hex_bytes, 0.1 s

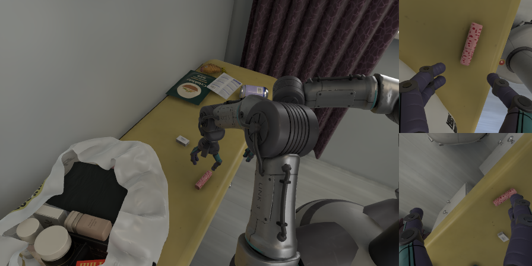R 205 447 430, 0 100 0, -95 0 -32, 83, tips 0 -50 96, 8 49 97, -8 49 97. L 65 542 464, -5 100 2, 92 5 -39, 42, tips 0 28 96, 8 -25 97, -8 -25 97. Camera 637, 6 68 73, 100 -9 0

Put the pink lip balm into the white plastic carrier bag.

80080080080080080000080080080080080080080080080081B8158B380B80B8CAA5C8008D5827800747827800747827
